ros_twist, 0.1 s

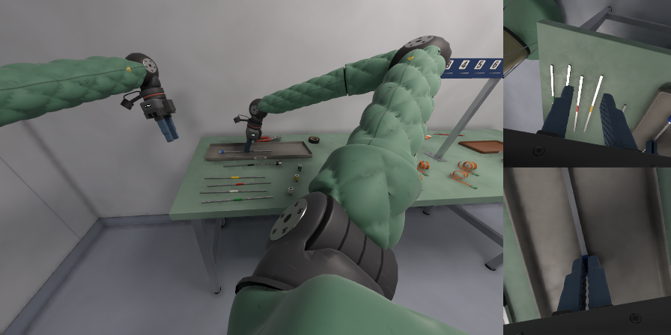R 487 -736 823, 23 15 -96, 54 -84 0, 5. L 600 -424 989, -33 5 -94, 48 -85 -21, 32. Camera 101 -87 1229, 40 -72 -56, -88 -48 0

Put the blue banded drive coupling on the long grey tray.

right_twist: {linear: {x: 0.000, y: 0.000, z: 0.000}, angular: {x: 0.00, y: 0.00, z: 0.00}}
right_gripper: {position: 0.024}
left_twist: {linear: {x: -0.003, y: -0.007, z: 0.004}, angular: {x: 0.00, y: 0.00, z: 0.00}}
left_gripper: {position: 0.032}
